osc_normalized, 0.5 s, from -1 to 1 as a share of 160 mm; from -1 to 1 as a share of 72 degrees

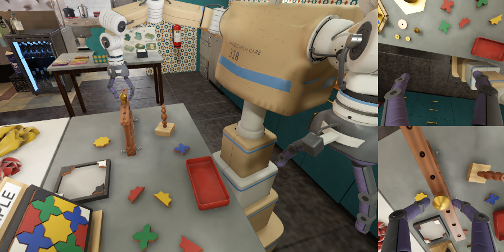R 487 -338 215, 1 1 -100, -80 61 0, 44, tips 0 -31 146, 0 30 146. L 307 432 322, 0 0 -100, 0 -100 0, 126, tips 0 75 146, 0 -74 147. Base. Camera 608 523 599, -39 -73 -56, -88 47 0

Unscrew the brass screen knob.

[0.001, 0.002, -0.002, 0.002, 0.004, -0.771, 0.30, 0.000, 0.000, 0.000, 0.000, 0.000, 0.000, 0.000, 0.000, 0.000, 0.000, 0.000, 0.000, -1.00, 0.000, 0.000, 0.000, 0.000, 0.000, 0.000, 0.000, 0.000, 0.000]
